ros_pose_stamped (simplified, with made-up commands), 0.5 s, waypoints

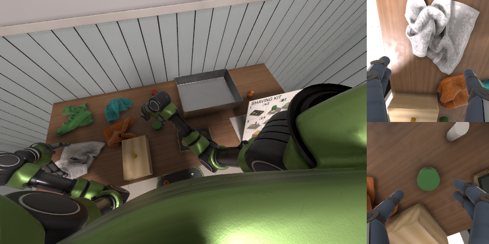R 473 40 101, 0 0 -100, -50 -87 0, 88, tips 0 -53 146, 12 53 147, -12 53 147. L 369 489 164, 0 0 -100, 100 -8 0, 126, tips 0 75 145, 12 -74 147, -12 -74 147. Base. Camera 91 -17 810, 41 -13 -90, -31 -95 0
right_pose: {position: {x: 0.4727, y: 0.0402, z: 0.1010}, orientation: {x: 0.966, y: -0.257, z: -0.001, w: 0.001}}
right_gripper: {position: 0.0885}
right_thumb: {thumb_x: 0.0000, thumb_y: -0.0526, thumb_z: 0.1455}
right_index: {index_x: 0.0115, index_y: 0.0530, index_z: 0.1467}
right_middle: {middle_x: -0.0115, middle_y: 0.0530, middle_z: 0.1467}
left_pose: {position: {x: 0.3685, y: 0.4891, z: 0.1637}, orientation: {x: -0.736, y: -0.677, z: 0.001, w: 0.001}}
left_gripper: {position: 0.1261}
left_thumb: {thumb_x: 0.0000, thumb_y: 0.0752, thumb_z: 0.1454}
left_index: {index_x: 0.0115, index_y: -0.0741, index_z: 0.1465}
left_middle: {middle_x: -0.0115, middle_y: -0.0741, middle_z: 0.1465}
base: {forward: 0.0000, left: 0.0000, turn_left: 0.000}

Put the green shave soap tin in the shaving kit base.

right_pose: {position: {x: 0.4720, y: 0.0374, z: 0.0663}, orientation: {x: 0.966, y: -0.257, z: 0.000, w: 0.000}}
right_gripper: {position: 0.0584}
right_thumb: {thumb_x: 0.0000, thumb_y: -0.0301, thumb_z: 0.1437}
right_index: {index_x: 0.0115, index_y: 0.0362, index_z: 0.1458}
right_middle: {middle_x: -0.0115, middle_y: 0.0362, middle_z: 0.1458}
